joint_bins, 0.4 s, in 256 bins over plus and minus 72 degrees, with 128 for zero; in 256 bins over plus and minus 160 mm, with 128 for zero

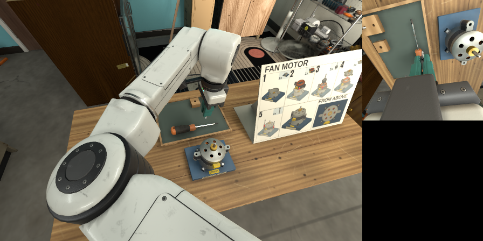R joints -52 75 88 92 -74 -92 49, 817 29 150, 1 0 -100, -100 -3 -1, 8. Torso joints 488. Base. Head -12 56. Camera 512 181 577, 55 -11 -83, -20 -98 0

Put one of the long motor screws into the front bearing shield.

102 129 131 158 126 124 124 0 128 128 128 128 128 128
